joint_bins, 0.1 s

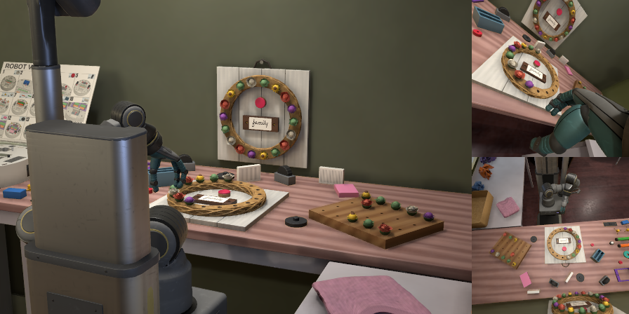R joints -108 97 -139 130 62 94 -3, 310 131 909, 0 0 -100, 89 -45 0, 49, tips 13 8 104, 20 70 106, 5 71 105. Torso joints 367. Base. Camera -1025 -683 1381, 88 41 -25, 42 -91 0

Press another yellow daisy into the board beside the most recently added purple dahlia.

137 118 131 130 130 118 117 156 128 128 128 128 128 128 128 128 128 128 128 128 128
